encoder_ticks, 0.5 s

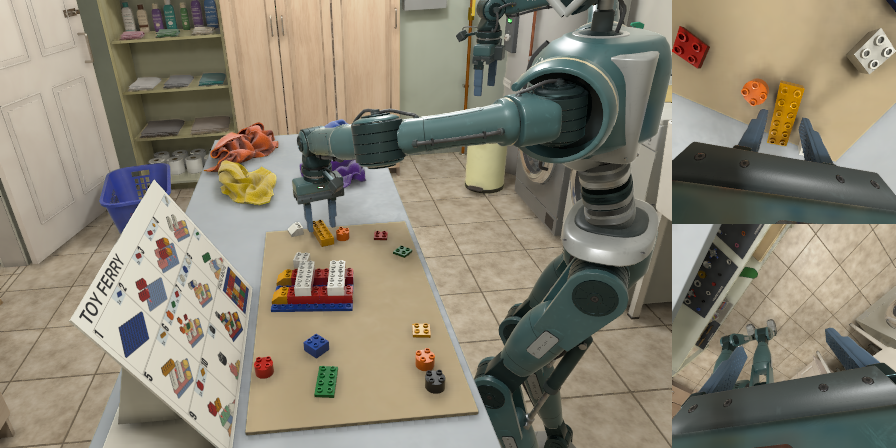R joints -12 117 20 122 -64 80 -142, 346 -333 249, 0 0 -100, 0 -100 0, 110. L joints 86 40 -104 77 -89 73 -4, 539 256 44, 0 -1 -100, 65 76 -1, 45. Torso joints 433. Base. Camera -108 1189 644, 48 -74 -47, -85 -52 -5
1906,3384,2270,3440,1315,2962,431,110,3029,2508,867,2925,1041,2881,2006,45,433,0,0,2048

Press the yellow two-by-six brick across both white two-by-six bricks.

1906,3384,2270,3440,1315,2962,431,110,3008,2500,863,2911,1032,2861,2002,45,433,0,0,2048
